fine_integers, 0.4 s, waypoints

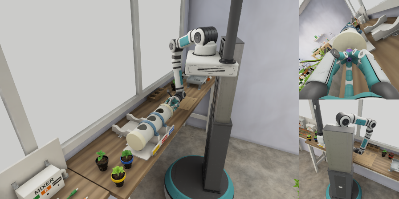R 278 42 96, 28 96 -2, 0 -2 -100, 7, tips 0 -11 145, 11 -3 145, 7 9 145, -7 9 145, -10 -3 145. Base. Camera 126 1279 785, 21 -87 -44, -98 -22 -3
27822,4152,9578,-15779,2234,-2238,664,0,-1098,14466,1103,-322,14467,686,941,14468,-667,916,14529,-1049,-331,14484,0,0,0

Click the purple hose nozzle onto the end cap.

27948,4391,9507,-15783,2247,-2241,3907,0,2106,11662,-2798,878,10465,-1712,-2457,10469,1733,-2680,10030,2848,877,10384,-10,-15,-2
